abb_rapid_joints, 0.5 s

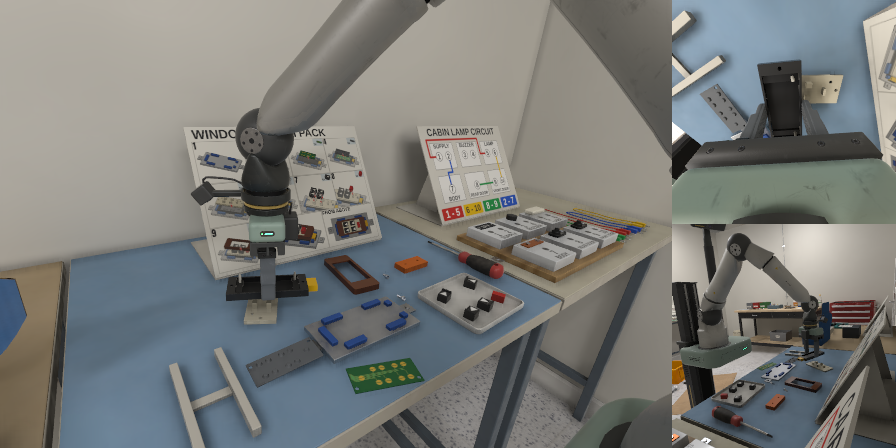R joints 12 41 33 106 -32 43 -28, 533 116 60, 0 -1 -100, 92 -39 0, 49. Torso joints 557. Camera 91 307 346, 76 -54 -36, -56 -82 6
MoveAbsJ [12.0,40.7,33.5,105.8,-32.2,43.2,-27.8], vmax, fine, tool0;
g_MoveTo 49.0;
Set_torso [556.7];

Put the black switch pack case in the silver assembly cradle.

MoveAbsJ [28.7,31.9,37.7,125.6,-36.6,33.4,-49.2], vmax, fine, tool0;
g_MoveTo 41.1;
